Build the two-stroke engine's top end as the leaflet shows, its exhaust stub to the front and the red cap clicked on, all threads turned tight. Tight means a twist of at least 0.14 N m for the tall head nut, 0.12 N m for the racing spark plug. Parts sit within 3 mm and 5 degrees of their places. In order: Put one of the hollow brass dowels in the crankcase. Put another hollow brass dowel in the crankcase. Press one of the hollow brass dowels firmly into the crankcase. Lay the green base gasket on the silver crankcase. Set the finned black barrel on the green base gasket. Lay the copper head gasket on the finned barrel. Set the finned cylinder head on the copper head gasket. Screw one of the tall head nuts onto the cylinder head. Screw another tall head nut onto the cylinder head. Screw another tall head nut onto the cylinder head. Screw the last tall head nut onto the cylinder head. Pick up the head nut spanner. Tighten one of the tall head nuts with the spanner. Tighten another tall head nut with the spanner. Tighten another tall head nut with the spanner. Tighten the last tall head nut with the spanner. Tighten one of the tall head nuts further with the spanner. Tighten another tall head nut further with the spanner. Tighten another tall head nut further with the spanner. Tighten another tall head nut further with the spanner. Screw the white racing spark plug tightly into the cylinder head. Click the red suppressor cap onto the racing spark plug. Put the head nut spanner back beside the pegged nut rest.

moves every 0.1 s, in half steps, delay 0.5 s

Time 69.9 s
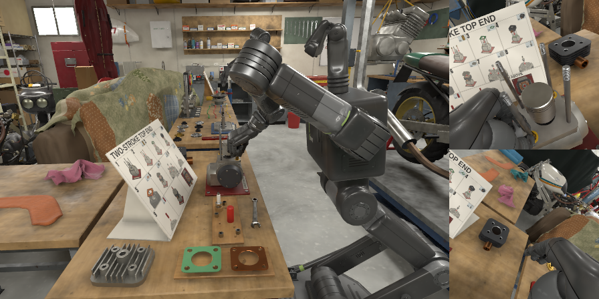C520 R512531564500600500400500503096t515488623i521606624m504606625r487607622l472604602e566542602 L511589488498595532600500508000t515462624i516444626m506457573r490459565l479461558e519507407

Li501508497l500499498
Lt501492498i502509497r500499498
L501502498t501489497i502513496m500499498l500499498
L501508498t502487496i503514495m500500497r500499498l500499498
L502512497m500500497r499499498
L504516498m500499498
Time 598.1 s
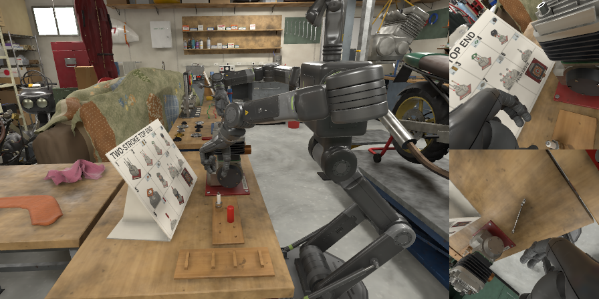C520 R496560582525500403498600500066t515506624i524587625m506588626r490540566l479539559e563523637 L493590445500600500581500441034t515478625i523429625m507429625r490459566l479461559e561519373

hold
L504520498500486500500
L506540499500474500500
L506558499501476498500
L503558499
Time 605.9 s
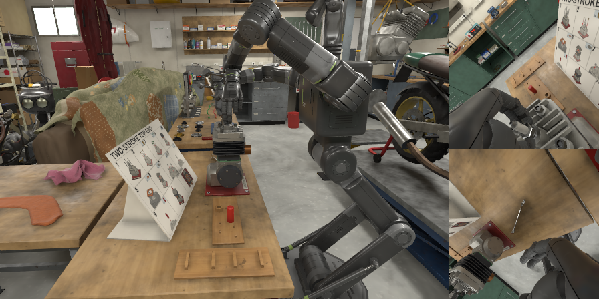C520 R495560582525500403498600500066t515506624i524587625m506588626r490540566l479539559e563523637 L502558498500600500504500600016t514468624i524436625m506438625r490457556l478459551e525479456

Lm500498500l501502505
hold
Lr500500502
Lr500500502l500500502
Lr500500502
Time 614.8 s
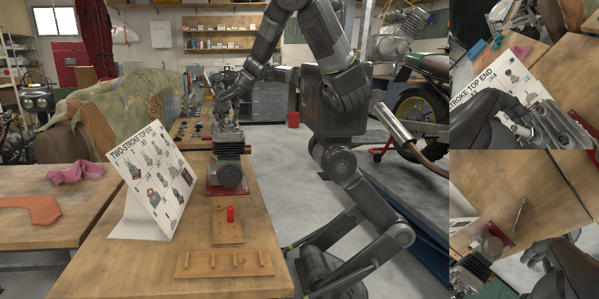C520 R496560582525500403498600500066t515506624i524587625m506588626r490540566l479539559e562523637 L502558497500600500600500497029t515475625i524431626m506432625r490460566l479461560e546460434

L503500499500374500500t500498500i500502500e468542558
L504500498500406500500t500494500i500506500m500505500
L502502497499452497500i500506500
Lt500494500i500506500m500505500
L503500495500500500500t501499499i500506499m500505500
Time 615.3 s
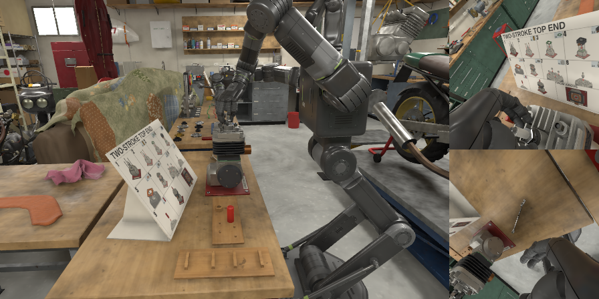C520 R495560582525500403498600500066t515506624i524587625m506588626r490540566l479539559e562523637 L502558497500600500554500584027t515474625i524432626m506432625r490460566l479461560e531471449

L503500495500532500500i500503499m500505500
L501500496500578500500i500501500m500505500
L501498498502612501500t500491498i499503499m500501499l500500499
L501498498502624501500t501483496i498507498m500503498r500500498l500499498
L501498498502626501500t501477493i498511496m500506496r500500497l501500497e513488414
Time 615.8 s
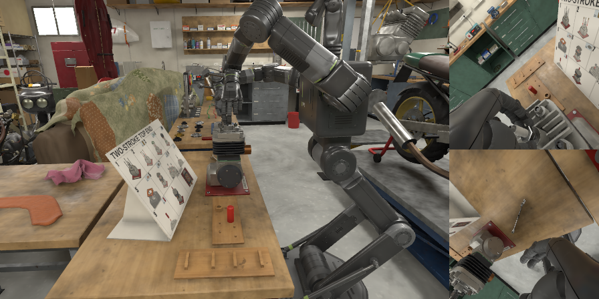C520 R495560582525500403498600500066t515506624i524587625m506588626r490540566l479539559e562523637 L502558497501600500505500600018t514471625i524439626m506438625r490460566l479461560e527477457

L501498498500626500500t501477493i498512496m499508496l501499497
L501498498500626500500r500500497
L501498498500626500500t502479493r500500497l501500498e512530373
L501498496503624499500l500500498e519542373
L502498497503622499500t502480493i498513495r500500497l500500498
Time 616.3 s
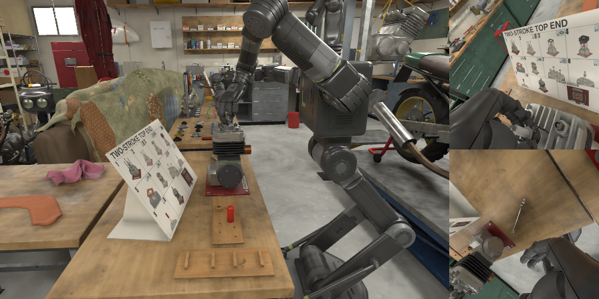C520 R496560582525500403498600500066t515506624i524587625m506588626r490540566l479539559e562523637 L502558497500600500569500573015t515470625i524440626m506441625r490459565l478461558e529474448

L502498497502612501500e523544402
L502498497502600501500t501480493r500499497l500499498
L501498498500590500500e512532450
L501498498501582498500
L501498498501580498500r499499499l500499499e483578462
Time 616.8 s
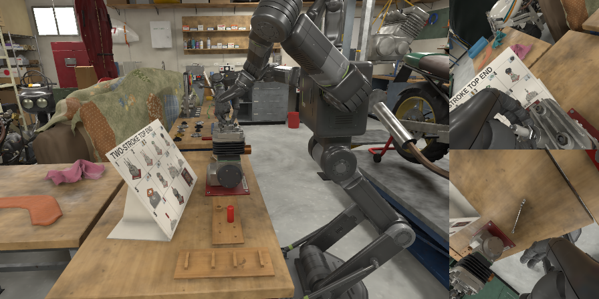C520 R495560582525500403498600500066t515506624i524587625m506588626r490540566l479539559e562523637 L502558497501600500598499479013t515468624i524440626m505442624r491460560l479460555e532478421

L501496498503580499500e469610464
L502498497501588498500e456630482
Re498498499 L502498497500598500500t503480493i496513495r500499499l500500499e451628508
L502498497500608500500
L502498497500616500500
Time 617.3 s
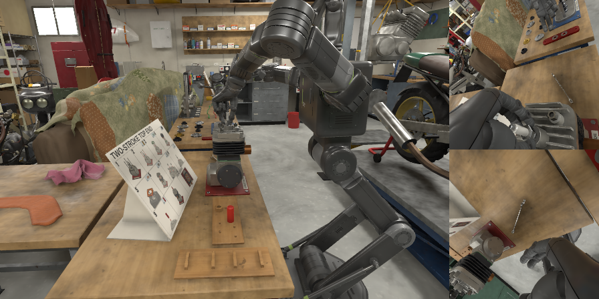C520 R495560582525500403498600500066t515506624i524587625m506588626r490540566l479539559e563523637 L502558497500600499554499416013t514468624i525440626m505441625r491459557l479459552e535488404

L502498497502624501500
L502496497502626501500
L502496497500628500500e451504607
L502496497500626500500e458488612
L502496497499626502500e468482607
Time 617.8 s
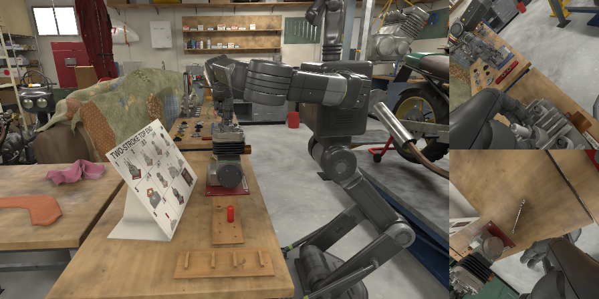C520 R495560582525500403498600500066t515506624i524587625m506588626r490540566l479539559e563523637 L502558497500600500480500402013t514468624i524439626m505441625r490457556l478459551e525515402

L502498497500626500500e480462600
L502496497499628502500e492426596
L503496495499628502500e506404587
L502496494500612500500e514410572
L502496494500572500500
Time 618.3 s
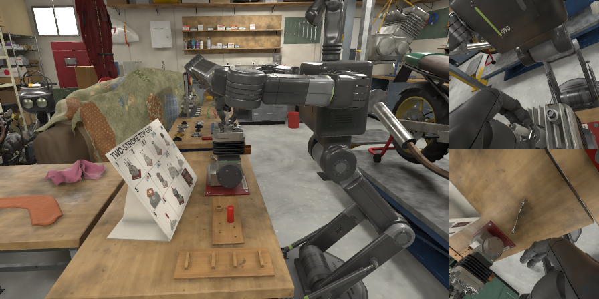C520 R495560582525500403498600500066t515506624i524587625m506588626r490540566l479539559e563523637 L502558497501600500406501466013t514468624i523439626m505441625r490457556l478459551e514520423

Lt503481494i498514495m501506498
Lt502486496i499512496m501504499
Lt502483495i498512496m501505498
Lt503483495i498511496
Lt502492498i499505499m500503499
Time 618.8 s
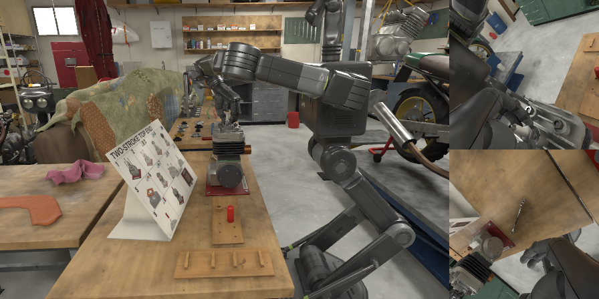C520 R495560582525500403498600500066t515506624i524587625m506588626r490540566l479539559e563523637 L502558497501600500419500559013t514468624i523440626m505442624r490457556l478459551e512505444

Lt501500500i500499500m499500500
Lt501501500i500499500m500499500
Lt501501500i500498500m500498500
Lt501501500i500497500m500498500
Lt501503500i500496500m500496500
Lt502505499i500494499m500493499r500500503l500501504
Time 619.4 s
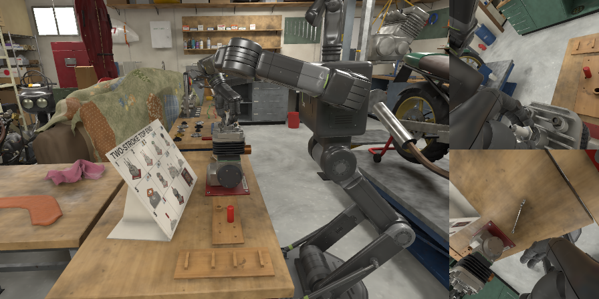C520 R495560582525500403498600500066t515506624i524587625m506588626r490540566l479539559e563523637 L502558497500600500423500564014t513470625i524440626m506441625r490457556l478459551e513503446

Li500495500r500501504l500501503
Lt501501500m500497500r500502507l501502506
Lt501499500r500501504l501500503
Lr500499503l500500503
L503498499500498500500r500500502l500500502
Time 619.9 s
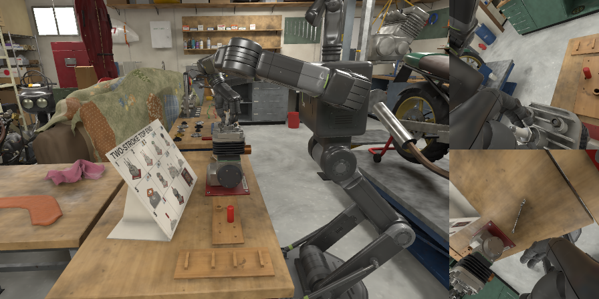C520 R495560582525500403498600500066t515506624i524587625m506588626r490540566l479539559e562523637 L502558497500600500423500564023t513474625i524436626m506436625r490457556l478459551e513503446

L503500499500468500500r500500502
L501500498500424500500e501502470
L501498496500388500500r500501501l501500501
L501496496500374500500r500501501e512496423
L503498495500372500500r500501501
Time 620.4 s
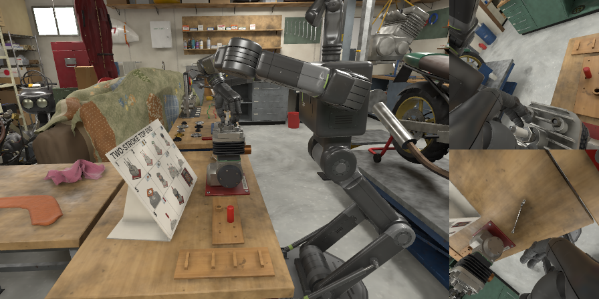C520 R495560582525500403498600500066t515506624i524587625m506588626r490540566l479539559e563523637 L502558497500600500423500564029t515475624i524432626m506432625r490458563l478460557e513503446

L502498497500374500500
L504498498502374501500
L503498499502374501500
L501496498502374501500e555474402
L502496497502374501500
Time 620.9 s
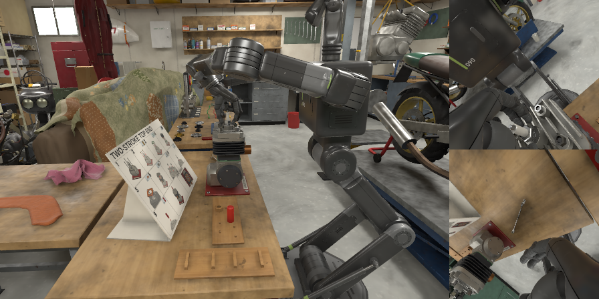C520 R495560582525500403498600500066t515506624i524587625m506588626r490540566l479539559e563523637 L502558497500600499400500498029t515475624i524432626m506432625r490460566l479460559e514504437

L502496497502376501500e569432438
L504498498502380501500e572406469
L504498501502388501500
L504498501502398501500e577350565
L503496502502406501500
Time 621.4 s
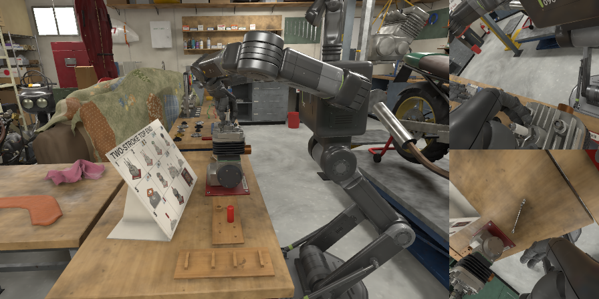C520 R495560582525500403498600500066t515506624i524587625m506588626r490540566l479539559e563523637 L502558497500600499450499413029t515475624i524432626m506432625r490460566l479460559e522501413

L499494497502424501500e583360634
L501496496500442500500e558416600
L501498496500458500500e532462556
L501498496500462500500e519478540
L499498497500464500500e516482537
